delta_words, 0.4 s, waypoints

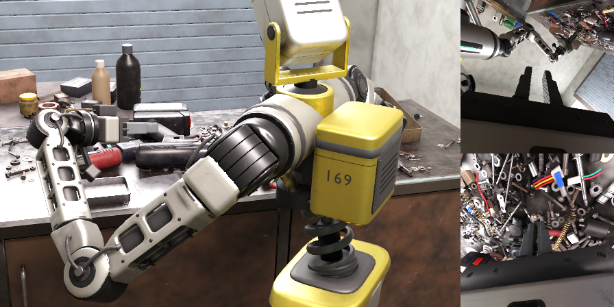R 119 700 1743, -9 96 27, 28 29 -92, 5. L -150 483 1274, 80 18 58, -60 26 75, 20. Camera 1619, 1 39 92, 100 -3 0

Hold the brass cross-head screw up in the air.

R left 35 up 18 near 29 tipaway 4 ccw 25 tipright 4 close 4 L left 18 down 18 away 18 tipaway 8 ccw 1 tipleft 6
